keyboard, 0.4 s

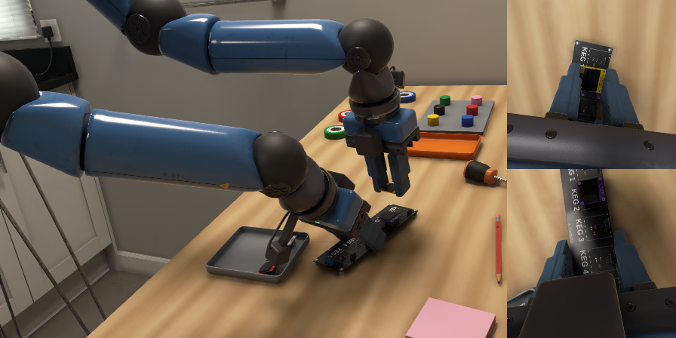R 96 414 707, 47 75 46, 71 0 -71, 49. L 159 370 771, 15 98 15, 73 -1 -68, 26. Camera 433, -5 38 92, 99 14 0

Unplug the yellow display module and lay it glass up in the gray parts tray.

R> x10 L> a84 r13 s9 q7 x8
